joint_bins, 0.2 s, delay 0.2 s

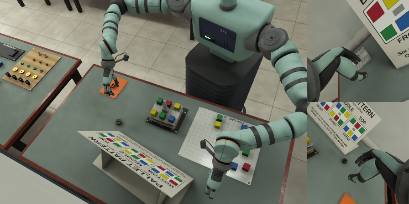R joints 66 76 -54 105 94 -60 46, 560 -246 150, -5 14 -99, 94 33 0, 38, tips 12 13 105, 18 64 105, 3 64 105. L joints 71 70 -64 91 75 -78 90, 620 346 109, 0 -1 -100, -93 -37 1, 38, tips 13 -14 104, 17 -64 105, 4 -64 105. Torso joints 205. Base. Camera 859 407 1008, -35 -44 -83, -67 73 -11

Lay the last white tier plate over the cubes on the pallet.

128 128 128 128 128 128 128 122 128 128 128 128 128 128 128 128 128 128 128 128 128 128 128 128 119 128 128 128 128 128 128 128 128 128 128 130 133 126
